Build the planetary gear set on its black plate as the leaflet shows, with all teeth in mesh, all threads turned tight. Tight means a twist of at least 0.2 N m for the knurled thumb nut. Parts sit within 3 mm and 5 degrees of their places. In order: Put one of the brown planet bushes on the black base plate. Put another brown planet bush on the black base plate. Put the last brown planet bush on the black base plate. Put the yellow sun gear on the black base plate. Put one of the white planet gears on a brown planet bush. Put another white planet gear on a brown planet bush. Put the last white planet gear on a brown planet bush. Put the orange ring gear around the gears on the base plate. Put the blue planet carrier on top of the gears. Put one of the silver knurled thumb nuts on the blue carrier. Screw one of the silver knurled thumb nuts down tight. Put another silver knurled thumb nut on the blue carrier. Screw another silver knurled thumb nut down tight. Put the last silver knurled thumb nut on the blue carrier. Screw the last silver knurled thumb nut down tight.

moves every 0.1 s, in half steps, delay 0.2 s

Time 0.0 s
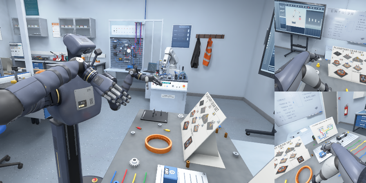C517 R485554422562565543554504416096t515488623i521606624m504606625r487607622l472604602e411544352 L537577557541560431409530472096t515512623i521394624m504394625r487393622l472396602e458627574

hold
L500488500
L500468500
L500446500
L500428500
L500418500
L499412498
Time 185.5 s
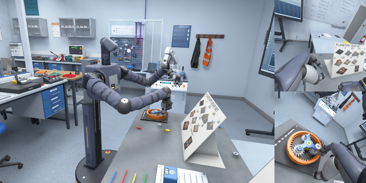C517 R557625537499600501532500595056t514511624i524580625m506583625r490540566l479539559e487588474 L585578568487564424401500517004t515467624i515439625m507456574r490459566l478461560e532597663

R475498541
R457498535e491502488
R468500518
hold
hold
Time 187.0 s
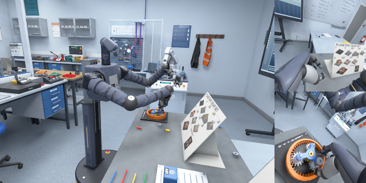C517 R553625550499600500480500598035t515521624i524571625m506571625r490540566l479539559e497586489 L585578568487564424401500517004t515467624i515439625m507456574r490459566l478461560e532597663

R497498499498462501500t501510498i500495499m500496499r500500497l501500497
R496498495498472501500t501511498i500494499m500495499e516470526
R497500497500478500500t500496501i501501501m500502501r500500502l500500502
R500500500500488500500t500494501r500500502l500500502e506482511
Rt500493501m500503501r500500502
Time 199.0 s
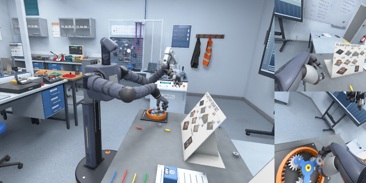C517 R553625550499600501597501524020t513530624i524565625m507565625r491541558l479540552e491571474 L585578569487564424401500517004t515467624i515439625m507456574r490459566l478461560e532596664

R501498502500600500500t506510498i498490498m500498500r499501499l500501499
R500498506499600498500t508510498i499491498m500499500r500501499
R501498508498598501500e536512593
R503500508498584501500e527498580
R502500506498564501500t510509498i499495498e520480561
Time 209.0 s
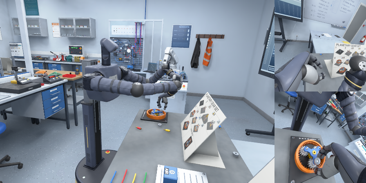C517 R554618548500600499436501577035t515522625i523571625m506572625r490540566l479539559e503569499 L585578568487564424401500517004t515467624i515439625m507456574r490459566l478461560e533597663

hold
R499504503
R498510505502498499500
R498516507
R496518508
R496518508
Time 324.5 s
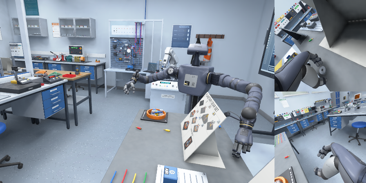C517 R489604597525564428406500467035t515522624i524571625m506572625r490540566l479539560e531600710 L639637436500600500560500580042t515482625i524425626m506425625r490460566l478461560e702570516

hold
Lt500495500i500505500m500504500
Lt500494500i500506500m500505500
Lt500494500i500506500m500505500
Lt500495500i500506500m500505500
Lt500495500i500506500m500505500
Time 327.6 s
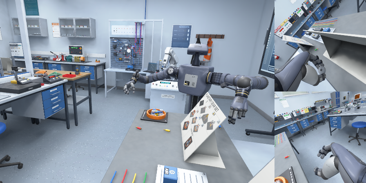C517 R490604597525564428406500467035t515522624i524571625m506572625r490540566l479539560e531600710 L634592456500600500559500580020t515471624i524437626m506437625r490457556l478459551e714557521

L484412555
L481414558502498499500
L477418559
L471420562
L466426565
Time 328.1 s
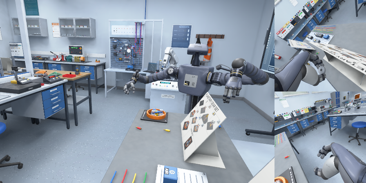C517 R490604597525564428406500467035t515522624i524571625m506572625r490540566l479539560e531600710 L630568472500600500559500581020t515471624i524437626m506437625r490457556l478459551e712549523

L461432569501500502500e474458503
L456442571e470454505
L449450576502498499500t500488497
L441460577
L436472576
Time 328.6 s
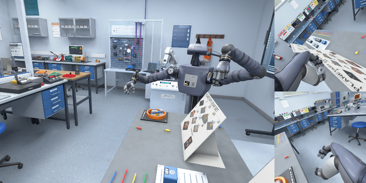C517 R490604597525564428406500467035t515522624i524571625m506572625r490540566l479539560e531600710 L618551491500600501558500582020t515471624i524437626m506437625r490457556l478459551e704537523

L432484576500498500500
L429492575e443462508
L427502573501498502500e441464509
L426510572e437470508
L425518570502498499500e431476510
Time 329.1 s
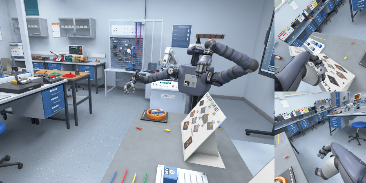C517 R489604597525564428406500467035t515522624i524571625m506572625r490540566l479539560e531600710 L599547512500600501556500583019t514471624i524437626m506437625r490457556l478459551e689527524

L426526567e430480513
L428532566e430484513
L428536566501500502500e430488513
L431542563e429494515
L435550560t503488497e429502515
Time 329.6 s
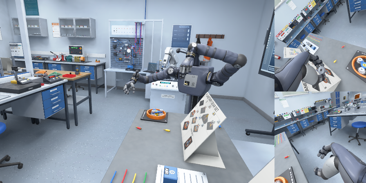C517 R489604597525564428406500467035t515522624i524571625m506572625r490540566l479539560e531599710 L578555531500600501556499583019t514471624i524437626m506437625r490457556l478459551e669522528

L437558555e431508514
L438566552501502502500e433512516
L445572548
L450576544501502502500
L453582540500504500500
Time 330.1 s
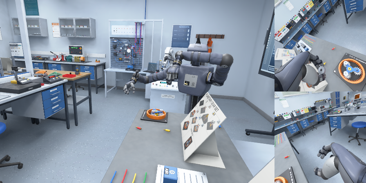C517 R489604597525564428406500467035t515522624i524571625m506572625r490540566l479539560e531600710 L561572546499600502556499583020t515471624i524437626m506437625r490457556l478459551e650524532

L456586537500504500500
L457586535e446532515
L459588534501502502500e447534517
L461588533501504502500e447542517
L462588531e449546518
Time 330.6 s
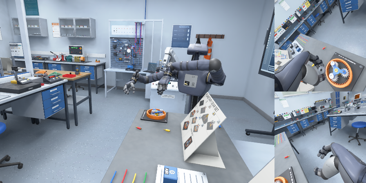C517 R489604597525564428406500467035t515522624i524571625m506572625r490540566l479539560e531600710 L548596557499600502558499581020t515471624i524437626m506437625r490457556l478459551e633534536

L468580524501502502500e457542518
L477568519
L487550511
L496536506
L499518503
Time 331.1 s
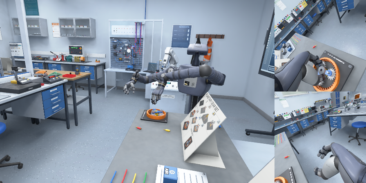C517 R489604597525564428406500467035t515522624i524571625m506572625r490540566l479539560e531600710 L540616563499600502560499580020t515471624i524437626m506437625r490457556l478459551e623545540

L501506502500502500500
L500500500t501488497i499509497m500504499
hold
hold
L502504499
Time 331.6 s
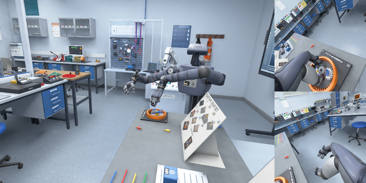C517 R489604597525564428406500467035t515522624i524571625m506572625r490540566l479539560e531600710 L540619563499600502561499580019t515471624i524437626m506437625r490457556l478459551e622547540

L504508499499500503500
L504510499
L504510499501500502500
L502510499
L502510499
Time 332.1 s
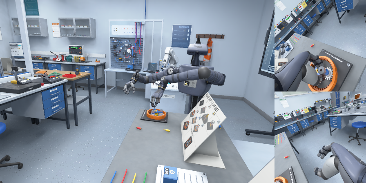C517 R489604597525564428406500467035t515522624i524571625m506572625r490540566l479539560e531600710 L541621563497600502561500579019t514471624i525437626m506437625r490457556l478459551e622548539

L500510500
L500510500
L500508500
L502506499
hold
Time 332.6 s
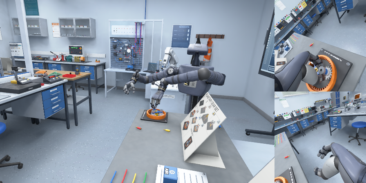C517 R489604597525564428406500467035t515522624i524571625m506572625r490540566l479539560e531600710 L541624563497600502561500579019t514471624i525437626m506437625r490457556l478459551e622549539

L502500499
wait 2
L500500500497514497500t501494499i499504499m500502500
L501500502494534496500t500501500i500501500m500501500e512490491
L501500502497566497500t500499500
L503502501499590498500i500501500m500501500e551502454
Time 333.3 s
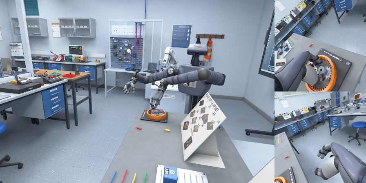C517 R489604597525564428406500467035t515522624i524571625m506572625r490540566l479539560e531600710 L541624563499600501567500574020t515472625i525437626m506437626r490457556l478459551e623549538

L502502499500582500500
L503500501501560502500
L501500502501532502500i499503499m500501499
R501500502 Li499504499
Lt499498499
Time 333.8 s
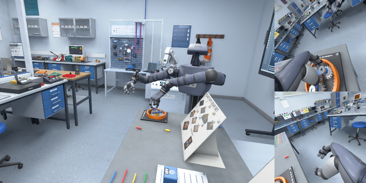C517 R489604597525564428406500467035t515522624i524571625m506572625r490540566l479539560e531600710 L541624562499600499598501519022t515472625i525435626m506436626r490457556l478459551e633550530

Li499504499
Lt500497500i499505499
Lt500499500i500503499m500499500
Lt501508500i500493499m500490500r500501502l500501501
Lt501518499i501483498m501479499r500503503l500502505
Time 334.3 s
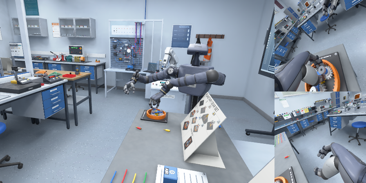C517 R489604597525564428406500467035t515522624i524571625m506572625r490540566l479539560e531600711 L541624563499600500598501518022t514472625i525436626m506436625r490457556l478459551e633550530

L501498502500492500500t501519499i500481498m501481499r500502506
L500498500500478500500t500510500i499488500m500490500r500501504
L500496500500470500500t500502500i498496501m500499501l501500502e486490514
L500498500500466500500i499500501r500500502l501500502
L500500500500446500500m500501500
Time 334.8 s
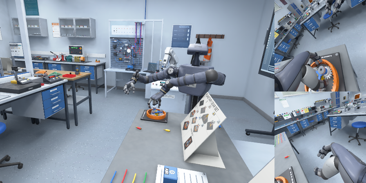C517 R490604597525564428406500467035t515522624i524571625m506572625r490540566l479539560e531600711 L541624563499600500595501531059t515490624i524416625m506416625r490460561l478461556e631549531

L500500500502416499500i500501500r500500502l500500502e451492546
L500500500500418500500r500500502l500500502
L498500501497442499500r500500502
L502500506499460498500r500500502e473522520
L509500514500466500500e479534512
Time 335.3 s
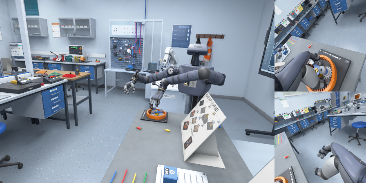C517 R489604597525564428406500467035t515522624i524571625m506572625r490540566l479539560e531600710 L541624563499600500560501580057t515489624i524417625m506417625r490460565l479461559e621549541

L509500512500476500500e488526507
hold
L501498502
hold
hold
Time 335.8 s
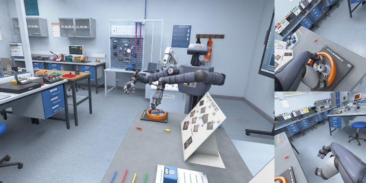C517 R489604597525564428406500467035t515522624i524571625m506572625r490540566l479539560e531599711 L542623565500600500545500589057t515489624i524417625m506417625r490460566l479461559e618554542

L502500506
L507502514e499512498
L497500522e489524506
L477500525e479532518
L475502530e478536521
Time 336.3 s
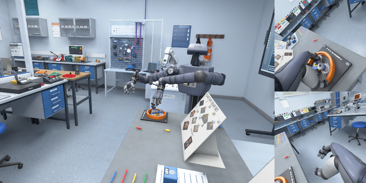C517 R490604597525564428406500467035t515522624i524571625m506572625r490540566l479539560e531600711 L542623568500600500545500589058t515489624i524417625m506416625r490460566l479461559e617556543

L489502534m501505500e484538514
L505500532m500507500e493536505
L520500525m500508499e499532498
L532500512m499509499e510524486
L542500493e519510476
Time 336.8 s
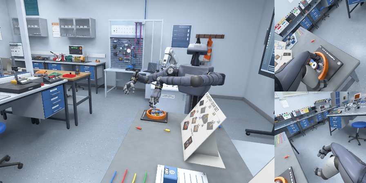C517 R489604597525564428406500467035t515522624i524571625m506572625r490540566l479539560e531599711 L540624575499600500546500589058t515489624i524417625m508414626r490460566l479461559e613565545

R503498497 L549502478m497504499
L549504470m498499500
L532504465m498497501
L512502464i499495500m500496501
L495502468i500493500
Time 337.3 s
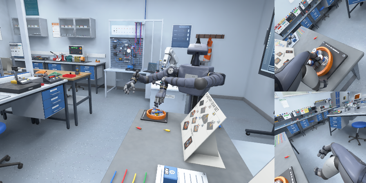C517 R490604597525564428406500467035t515522624i524571625m506572625r490540566l479539560e531600710 L551623571499600500546501589052t515489624i524423625m506421625r490460566l479461559e620567538

R498502501 L480502475i500492500
L468502488i501491500m500499500
L459500504
L456500518i502498500
L458500526
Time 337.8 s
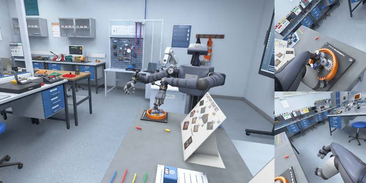C517 R490604596525564428406500467035t515522624i524571625m506572625r490540566l479539560e531600710 L545624566500600500545500589059t515489624i523412625m506418625r490460566l479461559e619567539

R501498502 L472500529i500503501
L489500534i500504500
L505500532m501507499
L518500527i500502500m500509499
L533500514m499510499
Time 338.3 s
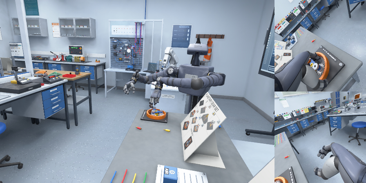C517 R489604597525564428406500467035t515522624i524571625m506572625r490540566l479539560e531599711 L539624574500600500545500589060t515489624i524417625m507411626r490460566l479461559e614568545

L544500492m498508499
R503498497 L549500476e528494464
R502500495 L546502468e530488466
L530504466m499497501e525490474
L512504464i499495500m500496501
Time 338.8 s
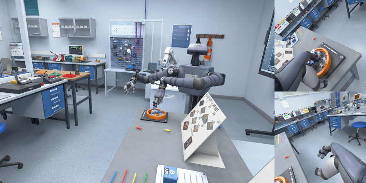C517 R490604597525564428406500467035t515522624i524571625m506572625r490540566l479539560e531599710 L549623573499600500546500589052t515489624i525422625m506422624r490460566l479461559e619567539

L496504465i499492500m500496501
L483502470i500491500
R498500501 L470502488i501490500
L460500506i501493500m500499500
L456498520i501498500
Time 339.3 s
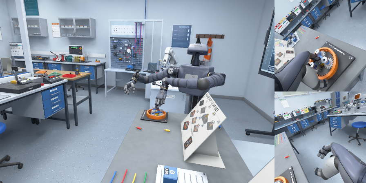C517 R490604596525564428406500467035t515522624i524571625m506572625r490540566l479539560e531600710 L548624566500600500545500589058t515489624i523415625m506418625r490460566l479461559e621567537

L458498526i501501500
L472500529i501504500
L490502531i500504500m501505499
L506500530i500504500m501507499
L520500525m500508499
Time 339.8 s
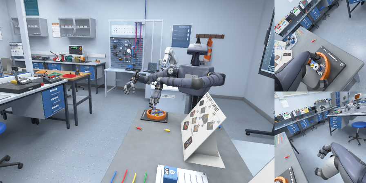C517 R489604597525564428406500467035t515522624i524571625m506572625r490540566l479539560e531599710 L539624572500600500545500589060t515489624i524415625m507412626r490460566l479461559e614568545

L534500511m499508499
L544500492m498506499
R503500497 L547502477
R502500495e499502496 L546504468m498498501e532490465
L532504465m499496501e526490471
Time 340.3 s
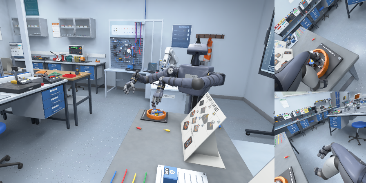C517 R490604597525564427406500467035t515522624i524571625m506572625r490540566l479539560e531599711 L547624575499600500546501589053t515489624i525419625m507423624r490460566l479461559e617568541

L514504461i499495500m500496501e523494477
L496504465i499492500
L483502470i500490501m501498500
R496500501 L467500480i501489501
L452500490i502492500m500499500
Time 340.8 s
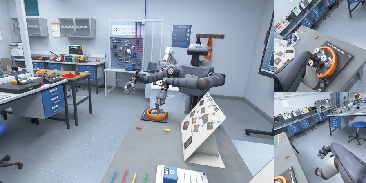C517 R490604596525564428406500467035t515522624i524571625m506572625r490540566l479539560e530600710 L549624567500600500545500589055t515489624i522420625m506418625r490460566l479461559e622567536

L460500495i501497500
L484500497i500502500
Li500504500
Li500504500
hold
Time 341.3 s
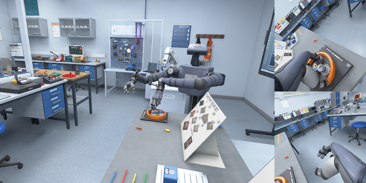C517 R489604597525564428406500467035t515522624i524571625m506572625r490540566l479539560e531600711 L542624565500600500545500589058t515489624i524415625m506417625r490460566l479461559e618567540

Li500501500
hold
L499500498
hold
hold
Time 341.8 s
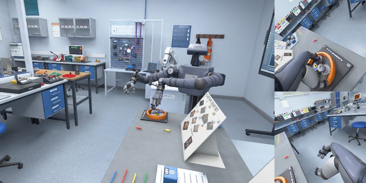C517 R489604597525564428406500467035t515522624i524571625m506572625r490540566l479539560e531600711 L542624565500600500545500589057t515489624i524417625m506417625r490460566l479461559e618567540

L501500504
L506500511
L507500519
Re500498500 L490500525e485512518
L474500527e476520528
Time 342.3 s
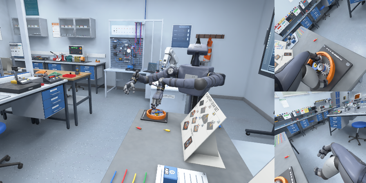C517 R489604597525564428406500467035t515522624i524571625m506572625r490540566l479539560e531600711 L542624567500600500545500589057t515489624i524417625m506417625r490460566l479461559e618568540

L479500531e478520527
L495500534m501506500e487512517
L513500529e493500509
L525500521m500507499e503502497
L535500502m498506499e515502482
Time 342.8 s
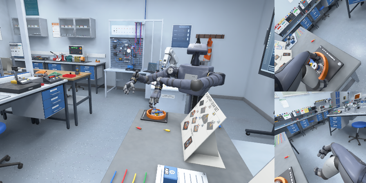C517 R489604597525564428406500467035t515522624i524571625m506572625r490540566l479539560e531599711 L539624575500600500545500589059t515489624i524417625m508415626r490460566l479461559e614571545

L544502486m498504499e525498470
R503500497 L550502473e528490466
L543504465m498497501e530486466
L524504461m499497501
L506504464i499493500m500497500
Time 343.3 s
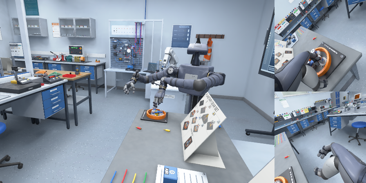C517 R490604597525564427406500467035t515522624i524571625m506572625r490540566l479539560e531600711 L550624573499600500546501589052t515489624i524423625m506421625r490460566l479461559e619569538

L488502468i500491500m500497500
R498500501 L474502475i501490500
L458500485i502491500
L453500494
L469500496i500501500
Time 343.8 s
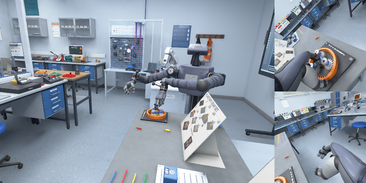C517 R490604597525564428406500467035t515522624i524571625m506572625r490540566l479539560e530600710 L546625565500600500545500589058t515489624i523414625m506417625r490460566l479461559e620569538

Li500504500
hold
hold
hold
hold
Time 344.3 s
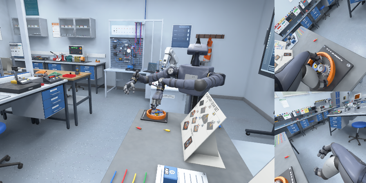C517 R490604597525564428406500467035t515522624i524571625m506572625r490540566l479539560e531600711 L542625565500600500545500589057t515489624i524417625m506417625r490460566l479461559e618570540

L505500509
L507498519
L490498525
L474500529
L480502533m501503500
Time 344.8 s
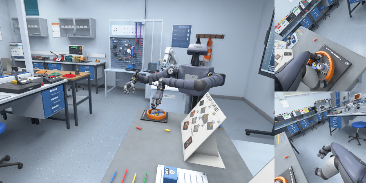C517 R490604597525564428406500467035t515522624i524571625m506572625r490540566l479539560e531600711 L542624568500600500545500589059t515489624i524417625m505415625r490460566l479461559e617570541

L495500534m501506500e485496518
L512500528e493496509
L525500521m500507499e503500497
L536500504m499508499e515500482
L545502488e525500470
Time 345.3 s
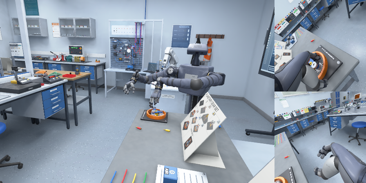C517 R489604597525564428406500467035t515522624i524571625m506572625r490540566l479539560e531599711 L541624576499600500546500589058t515489624i524417625m508416625r490460566l479461559e614570545

R503498497 L550502473e528498466
L543504465
L524504461m499497500
L506504464i499493501m499496501
L489504470i500491501
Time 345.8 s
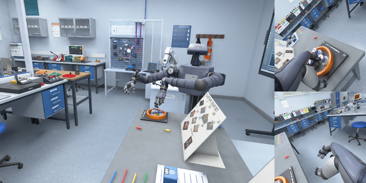C517 R490604597525564428406500467035t515522624i524571625m506572625r490540566l479539560e531600711 L551624571499600500546501589052t515489624i524424625m507421625r490460566l479461559e621569537

L474502475i500490501
L458500483i501492500
L450500492i501496500
R499500503 L469500496i501501500
Li500503500
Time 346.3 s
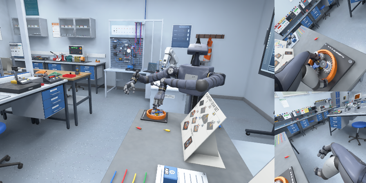C517 R490604597525564428406500467035t515522624i524571625m506572625r490540566l479539560e531599710 L543625565500600500545500589058t515489624i523413626m506418626r490460566l479461559e619570539

Li500504500
hold
hold
hold
Re499500498 Le499480503
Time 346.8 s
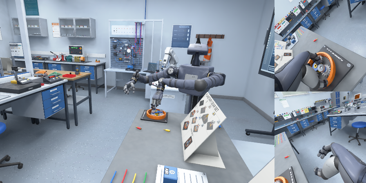C517 R489604597525564428406500467035t515522624i524571625m506572625r490540566l479539560e531599711 L542625565500600500545500589057t515489624i524417626m506418626r490460566l479461559e619570539

L500500500e496450506
Le495436510
L501498502e493430517
Le493434522
Le494434525
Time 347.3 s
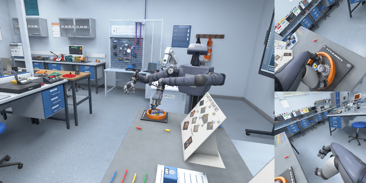C517 R489604597525564428406500467035t515522624i524571625m506572625r490540566l479539560e531600711 L542625565500600500545500589057t515489624i524417626m506418626r490460566l479461559e617557542

Le496450523
hold
hold
hold
L497502491500490500500t500494500i500505500m500506500e497518497
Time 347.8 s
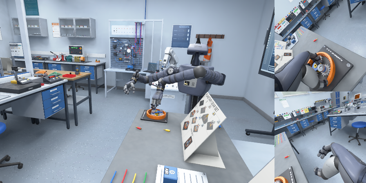C517 R489604597525564428406500467035t515522624i524571625m506572625r490540566l479539560e531599711 L542625565500600500545500589057t515489624i524417626m506418626r490460566l479461559e617547546

L492502484500480500500t500488500i500511500m500512500e491532499
L494502489500476500500t500488500i500512500e490534502
L499502496500472500500t500496499i500502499m500502499e487540505
L500500500500454500500t501500500i500503500m501502500e478562515
L500500500500438500500t500501500i500502500m500502500e473582525
